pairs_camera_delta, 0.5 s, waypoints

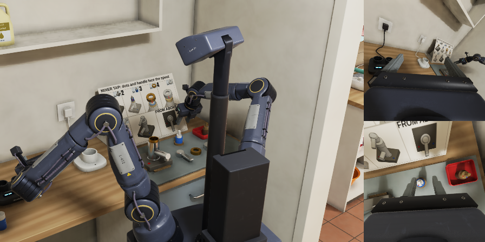R 6 0 2116, -28 58 77, 87 -19 46, 42. L -466 107 1503, -11 -36 93, 92 -38 -4, 110. Base. Camera 1843, 4 -90 -42

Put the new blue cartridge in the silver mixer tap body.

R: position x=-18 y=+22 z=-4 rotation rx=-2.2 ry=-6.8 rz=-4.0 | L: position x=+0 y=+0 z=+0 rotation rx=+0.0 ry=+0.0 rz=+0.1 | base forward=+0 left=+0 turn_left=+0.0
